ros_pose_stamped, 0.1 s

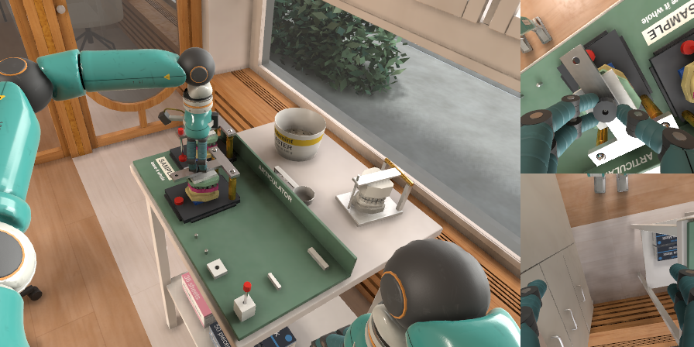R 436 -55 1081, 0 0 -100, 0 100 0, 126, tips 0 -75 146, 12 74 147, -12 74 147. L 428 529 989, 0 0 -100, 44 90 0, 17, tips 0 17 145, 12 -17 146, -12 -16 147. Camera 238 -143 1553, 35 68 -65, 91 -40 7
right_pose: {position: {x: 0.4357, y: -0.0549, z: 1.0806}, orientation: {x: 0.000, y: 1.000, z: 0.000, w: 0.001}}
right_gripper: {position: 0.1261}
right_thumb: {thumb_x: 0.0000, thumb_y: -0.0749, thumb_z: 0.1456}
right_index: {index_x: 0.0115, index_y: 0.0736, index_z: 0.1467}
right_middle: {middle_x: -0.0115, middle_y: 0.0736, middle_z: 0.1467}
left_pose: {position: {x: 0.4284, y: 0.5293, z: 0.9888}, orientation: {x: 0.227, y: 0.974, z: -0.002, w: 0.003}}
left_gripper: {position: 0.0166}
left_thumb: {thumb_x: 0.0000, thumb_y: 0.0172, thumb_z: 0.1451}
left_index: {index_x: 0.0115, index_y: -0.0171, index_z: 0.1463}
left_middle: {middle_x: -0.0115, middle_y: -0.0159, middle_z: 0.1465}

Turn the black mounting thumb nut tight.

right_pose: {position: {x: 0.4359, y: -0.0550, z: 1.0807}, orientation: {x: 0.000, y: 1.000, z: 0.000, w: 0.001}}
left_pose: {position: {x: 0.4294, y: 0.5295, z: 0.9878}, orientation: {x: 0.469, y: 0.883, z: 0.001, w: 0.000}}
left_gripper: {position: 0.0018}
left_thumb: {thumb_x: 0.0000, thumb_y: 0.0066, thumb_z: 0.1412}
left_index: {index_x: 0.0115, index_y: -0.0095, index_z: 0.1442}
left_middle: {middle_x: -0.0115, middle_y: -0.0082, middle_z: 0.1442}
